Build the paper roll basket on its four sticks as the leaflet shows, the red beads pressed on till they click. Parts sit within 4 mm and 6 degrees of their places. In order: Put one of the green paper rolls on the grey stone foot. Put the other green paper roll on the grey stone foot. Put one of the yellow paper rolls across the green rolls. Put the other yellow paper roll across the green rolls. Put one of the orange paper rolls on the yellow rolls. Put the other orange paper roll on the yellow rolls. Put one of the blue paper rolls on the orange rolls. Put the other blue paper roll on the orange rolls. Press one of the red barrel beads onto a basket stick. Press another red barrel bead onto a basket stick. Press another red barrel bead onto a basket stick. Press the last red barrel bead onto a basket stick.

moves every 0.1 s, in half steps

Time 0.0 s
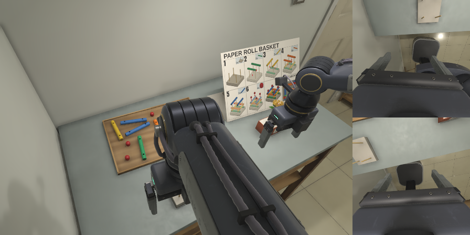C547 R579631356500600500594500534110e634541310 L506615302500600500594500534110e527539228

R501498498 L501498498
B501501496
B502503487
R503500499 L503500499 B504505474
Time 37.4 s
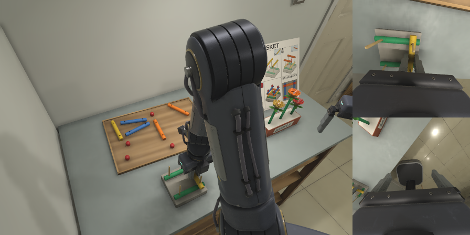C547 R630631363500600500596500472110e647541293 L520675350500600500589500546015e517544320

hold
hold
hold
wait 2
L501480498
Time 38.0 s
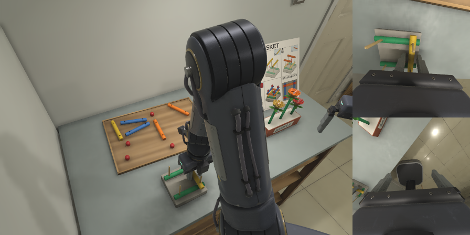C547 R630631363500600500596500472110e647541293 L520675350500600500589500546029e517544320

L501460498
L497430501
L488412505
L459432526
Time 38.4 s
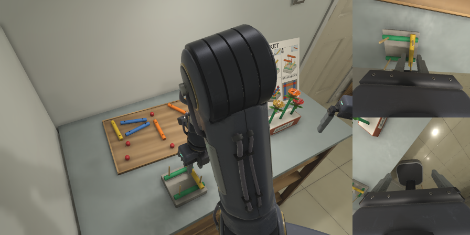C547 R630631363500600500596500472110e647541293 L519662350500600501589499546029e515540304

L428462550
L409486565
L407498564499498502500
L407504564
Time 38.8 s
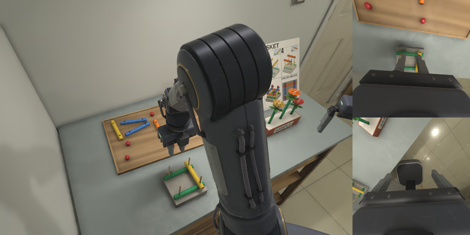C547 R630632363500600500596500472110e647541293 L502657363500600500589500546029e515541311

L408508562
L407512564
L410514563502498501500
L413514562
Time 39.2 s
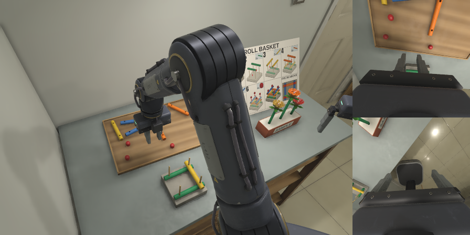C547 R630631363500600500596500472110e647541293 L482660377500600500588500547029e511549326

L411516561
L411520561
L411522561500498500500
L411526561
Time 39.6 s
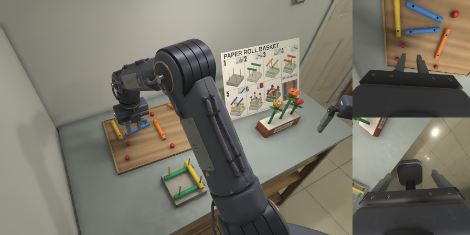C547 R630631363500600500596500472110e647541293 L463664390501600499588500548029e504562340

L414528559502498501500
L424530555
L438528544
L459526530
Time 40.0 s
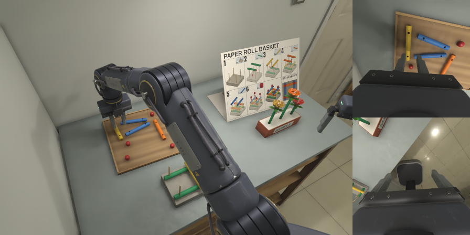C547 R630631363500600500596500472110e647541293 L448670401501600499587500549029e495581349

L477520513501498503500
L492510502
L498500499
hold
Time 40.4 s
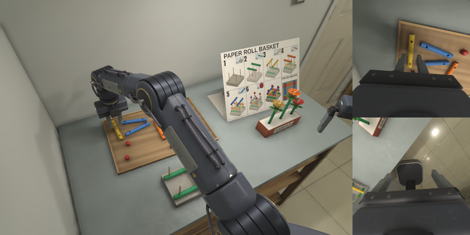C547 R630631363500600500596500472110e647541293 L443674404500600500587500549029e493586351

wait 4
L503496499
hold
hold
hold
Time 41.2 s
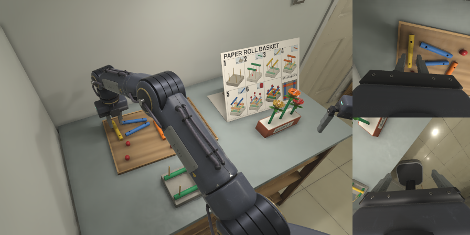C547 R630631363500600500596500472110e647541293 L443674404500600500587500549029e493586351

L500510496
L500522496
L502532496
L501534498
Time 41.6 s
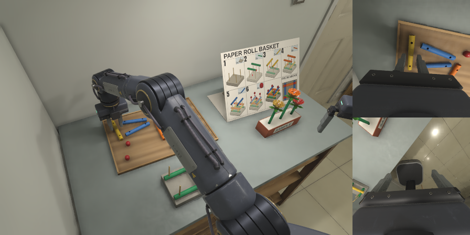C547 R630631363500600500596500472110e647541293 L443678404500600500587500550029e493588351

L502528496
L501516498
hold
hold
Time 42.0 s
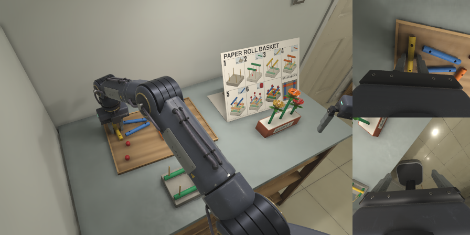C547 R630631363500600500596500472110e647541293 L443683404500600500587500550029e492591352

L501498498500500500496
hold
L502498496
L502496496502500501496
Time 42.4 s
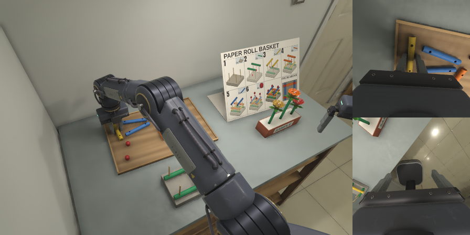C547 R630631363500600500596500472110e647541293 L443683404500600500587500550025e492591352

hold
L503496499500500500496
hold
L501498498500500500496
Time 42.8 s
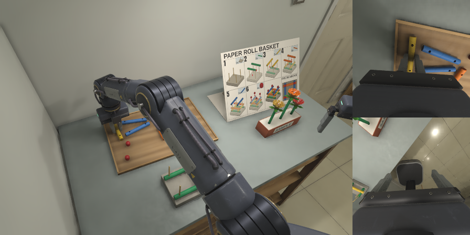C547 R630631363500600500596500472110e647541293 L443683404500600500587500550017e492590352

hold
L502498496500500500496
hold
L502498496500500500496
L501498498
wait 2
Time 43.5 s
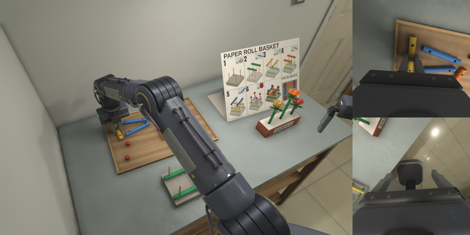C547 R630631363500600500596500472110e647541293 L443683404500600500587500550015e492590352

L502482496
L506464494
L521442477
L540434455
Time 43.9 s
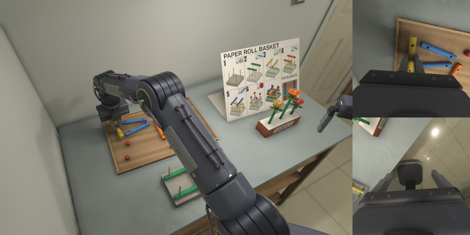C547 R630631363500600500596500472110e647541293 L445677402500600500587500550015e494584350

L556438437500502500500
L568452427
L573460421
L574464419
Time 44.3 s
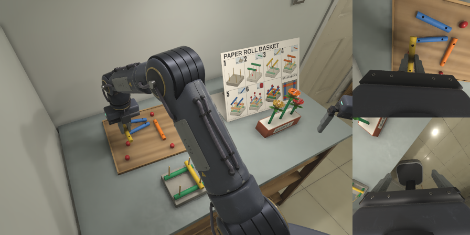C547 R630631363500600500596500472110e647541293 L459666388499600500587500549015e502563339

L574468419498502499500
L575472422
L577474419
L574478419
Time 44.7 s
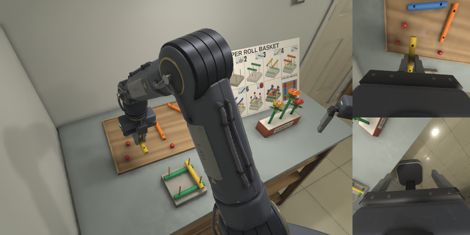C547 R630631363500600500596500472110e647541293 L475660371499600500588500548015e509548324

L574480419500502500500
L576482420
L578484417
L574490419
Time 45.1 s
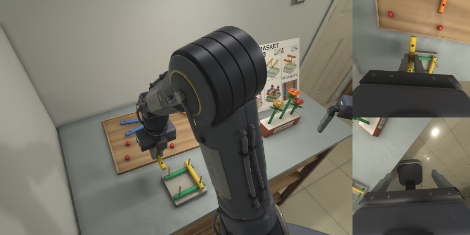C547 R630631363500600500596500472110e647541293 L491656354499600500588500547015e513540305

L568496427
L557502440498502499500
L537508461
L520512479
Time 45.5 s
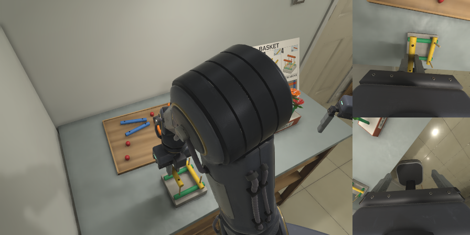C547 R630631363500600500596500472110e647541293 L502657342499600500589501546015e513539292

L510508490
L503502495
hold
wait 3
L499500497
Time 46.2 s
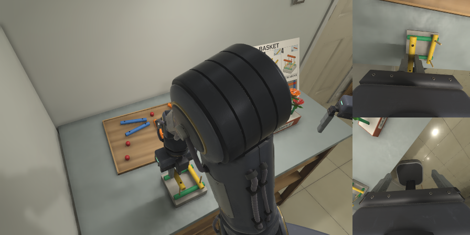C547 R630631363500600500596500472110e647541293 L504658341500600500589500546015e513539293

hold
hold
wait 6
L501502498
L500506500
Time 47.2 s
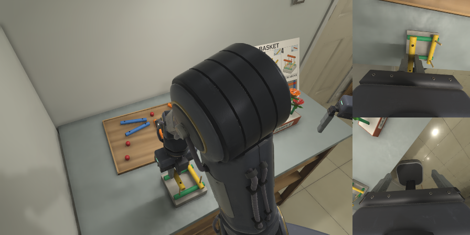C547 R630631363500600500596500472110e647541293 L503659341500600500589500546015e513539293

L500508500
L501508498
L502512496
L501518498502500501500
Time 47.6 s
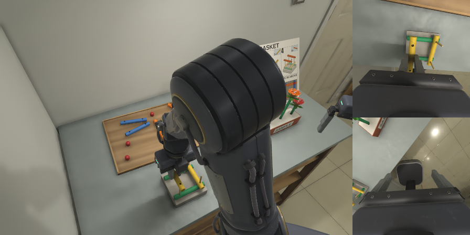C547 R630631363500600500596500472110e647541293 L503661341500600500589500546015e513539296

L501534498
L501548498
L499550497
L499542497
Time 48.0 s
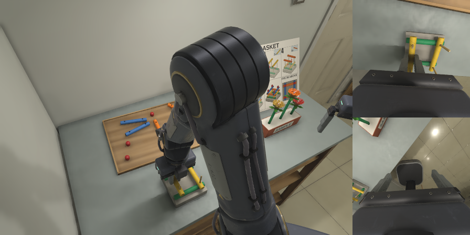C547 R630632363500600500596500472110e647541293 L503670341499600500589501546015e513541308

L502530496
L502518496
hold
L501500498
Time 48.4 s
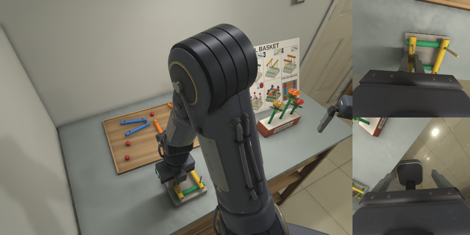C547 R630631363500600500596500472110e647541293 L503675341499600500589501546015e512543314

L501500498
hold
L501500498500500500514
hold
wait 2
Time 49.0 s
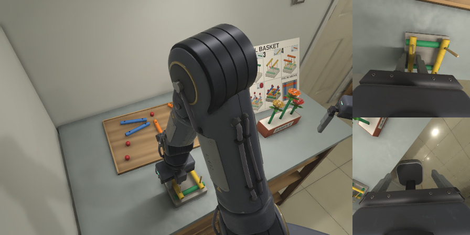C547 R630631363500600500596500472110e647541293 L503675341499600500589501546029e512543314

hold
hold
L501480498
L501460498
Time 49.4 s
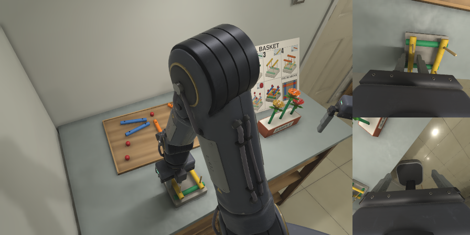C547 R630631363500600500596500472110e647541293 L503673341499600500589501546029e512543313

L500430500
L497412510
L490426544
L482458581
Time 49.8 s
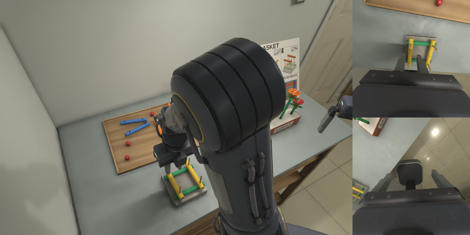C547 R630631363500600500596500472110e647541293 L502658348499600501589500546029e513539297

L476484605498502499500
L474500609500504500500
L475510607
L474514604501502498500
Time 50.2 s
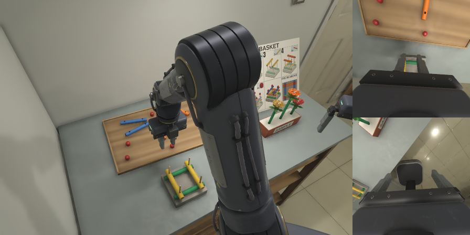C547 R630631363500600500596500472110e647541293 L496658371500600500589501545029e514543316

L474520604501504498500
L474526604502504501500e489550589
L477532603
L477536599502502501500
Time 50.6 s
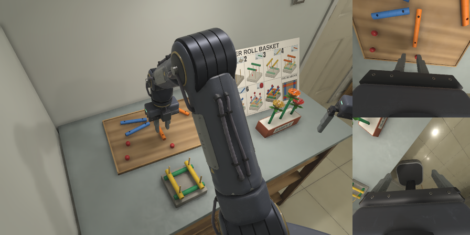C547 R630631363500600500596500472110e647540293 L491664394500600499590500543029e512554335

L481542583
L484544564502504501500
L488538539
L496524516
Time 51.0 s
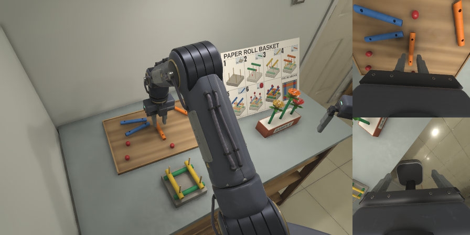C547 R630631363500600500596500472110e647540293 L487673406500600499591500541029e511566348

L498512504
L501502498
hold
hold
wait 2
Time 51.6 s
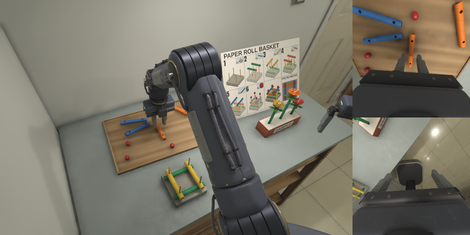C547 R630631363500600500596500472110e647540293 L487674406500600500591500541029e511567349

hold
L503496499
hold
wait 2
L500510496
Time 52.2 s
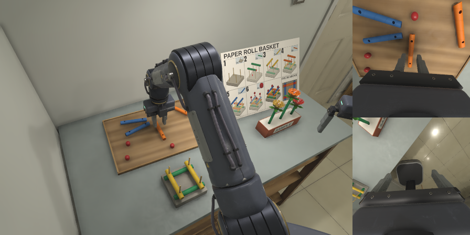C547 R630631363500600500596500472110e647540293 L488674406500600500591500541029e511567349

L500524496
L501534498
L501534498
L501526498
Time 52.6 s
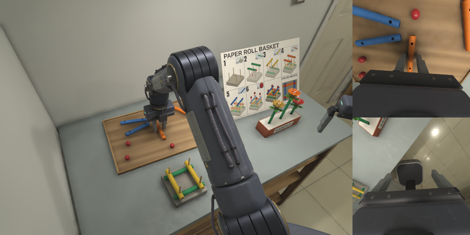C547 R630631363500600500596500472110e647540293 L487681406500600500591500541029e510570351

L501516498
L501506498
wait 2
L501498498500500500496
hold
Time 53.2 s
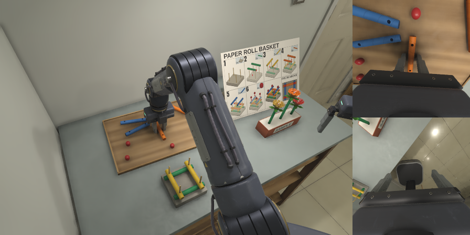C547 R630631363500600500596500472110e647540293 L487683406500600500591500541029e510572352

hold
hold
L502496496500500500496
hold
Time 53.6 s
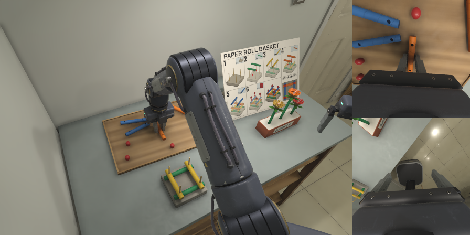C547 R630631363500600500596500472110e647540293 L487683406500600500591500541021e510572352

L501498498502500501496
L501498498
L501498498500500500496
hold
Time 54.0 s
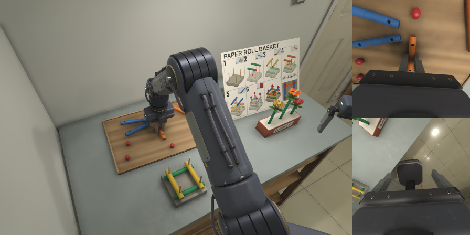C547 R630631363500600500596500472110e647540293 L487683406500600500591500541015e510571352

L501498498500500500496
hold
L501498498500500500496
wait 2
L502482496
L502464496
L505448491500494500500
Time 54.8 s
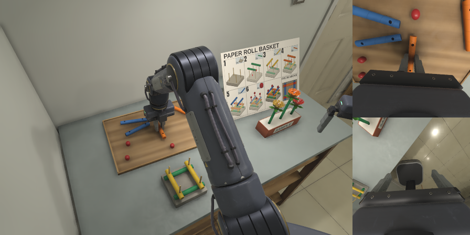C547 R630631363500600500596500472110e647540293 L488680406500600500591500541015e510570351

L507442483500486500500
L512442473500476500500
L516448461500468500500
L520456454500464500500
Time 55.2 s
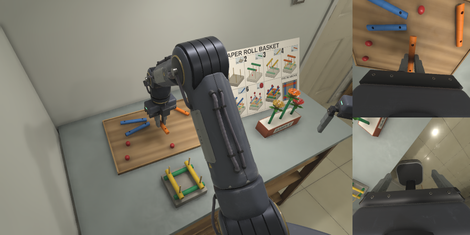C547 R630631363500600500596500472110e647540293 L490668401500600500583500555015e513560344

L523462449500462500500
L522468446500464500500
L524472442498464499500
L525476441498462499500
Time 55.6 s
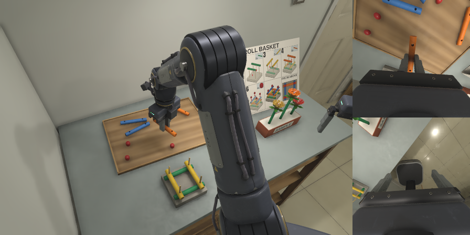C547 R630631363500600500596500472110e647540293 L494661390500600500565500576015e516551334

L525478441500462500500
L526480439500464500500
L526482439500464500500
L526484439500464500500
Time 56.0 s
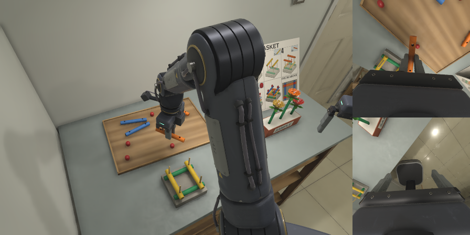C547 R630631363500600500596500472110e647540293 L499658378500600500542500591015e519544324

L526486439500464500500
L526488439498464499500
L527490437498462499500
L526492439500462500500
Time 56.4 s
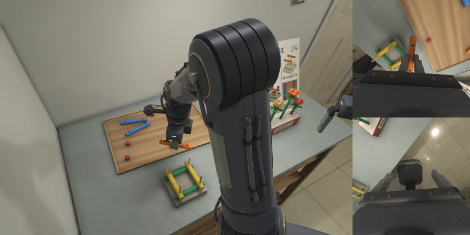C547 R630631363500600500596500472110e647541293 L505655365500600500516500599015e518540312

L526494439500464500500
L525496436500464500500
L524498438500462500500
L527500437500462500500
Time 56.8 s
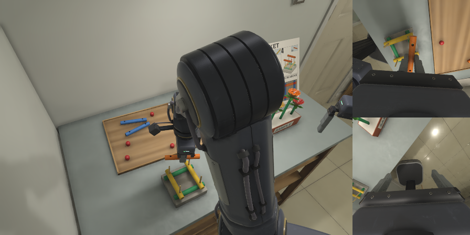C547 R630631363500600500596500472110e647541293 L510655352500600501489499599015e514539298

L527502437500462500500
L526506439498462499500
L523512444498464499500
L516516461500472500500
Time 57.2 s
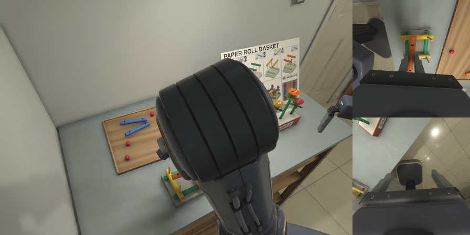C547 R630631363500600500596500472110e647541294 L515656340500600500462500593015e510540287

L510514476500480500500
L506508489500490500500
hold
hold
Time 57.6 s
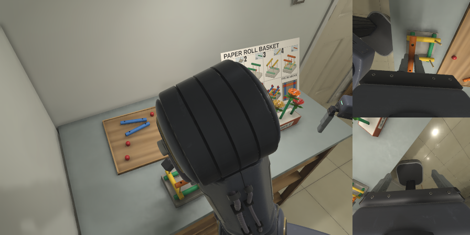C547 R630631363500600500596500472110e647541294 L517659337500600500454500589015e510540287

L499498497
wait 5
L501502498
L501506498
L501510498
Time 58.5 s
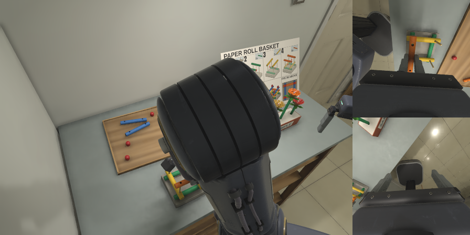C547 R630631363500600500596500472110e647541294 L516659337500600500454500589015e510540288

L501510498
L501518498
L501526498500500500500
L501536498
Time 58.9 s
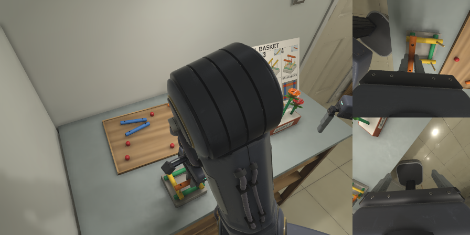C547 R630631363500600500596500472110e647541293 L517664337500600500454500589015e513539295

L501540498
L499534497
L499520497
hold
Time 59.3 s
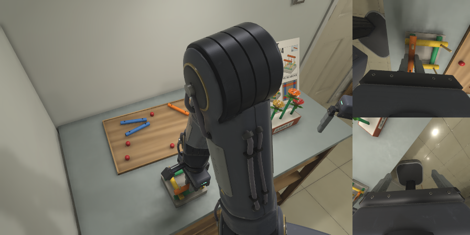C547 R630632363500600500596500472110e647541293 L516671337500600500454500589015e517539308

hold
L501500498
L501500498
L501498498499500502514
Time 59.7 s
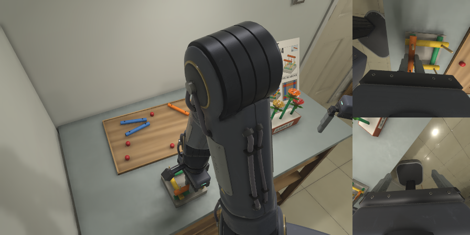C547 R630631363500600500596500472110e647541293 L516671337500600500454500589015e517540308

hold
hold
hold
hold
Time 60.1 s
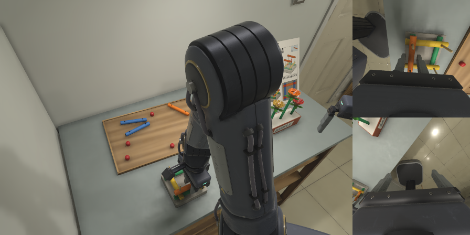C547 R630631363500600500596500472110e647541293 L516671337499600499454500589029e517540308

hold
L501484498
L500466500
L500442509
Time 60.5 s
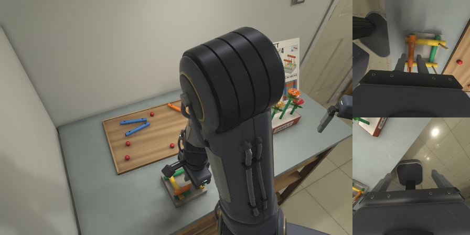C547 R630631363500600500596500472110e647541293 L516666338499600499454500589029e515539302

L499430524501504498500
L496442559500512500500
L494468588498520499500
L493490603498528499500
